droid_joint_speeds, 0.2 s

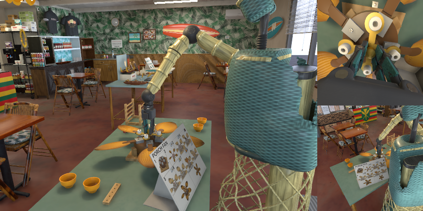R joints 123 -8 37 99 -47 -36 141, 652 160 925, 0 1 -100, -95 -30 0, 23. Torso joints 724. Base. Camera -289 1186 1491, 62 -74 -27, -77 -64 -2

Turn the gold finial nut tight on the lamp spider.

[0.17, -0.24, -0.26, -0.01, 0.65, 0.22, 1.29, 1.00, 0.003, 0.000, 0.000, 0.00]
